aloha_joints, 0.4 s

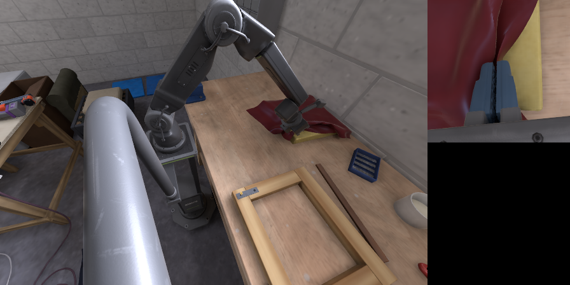R joints 16 34 99 72 14 94, 528 -127 58, 70 4 -72, 5 -100 0, 2. Camera 45 -428 501, 21 60 -78, 95 -33 0
[0.287, 0.587, 1.736, 1.261, 0.245, 1.644, 0.02]

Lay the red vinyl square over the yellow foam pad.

[0.307, 0.546, 1.719, 1.043, 0.264, 1.871, 0.00]
